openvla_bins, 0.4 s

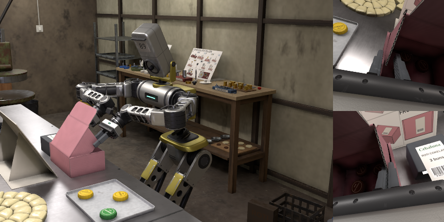R -439 94 1915, -70 63 -32, -54 -18 82, 2. L -314 140 1741, -68 64 -35, -61 -23 76, 25. Base. Camera 703, 0 -97 -25

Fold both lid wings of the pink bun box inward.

128 128 128 128 128 128 0 144 117 131 124 184 137 58 128 128 128
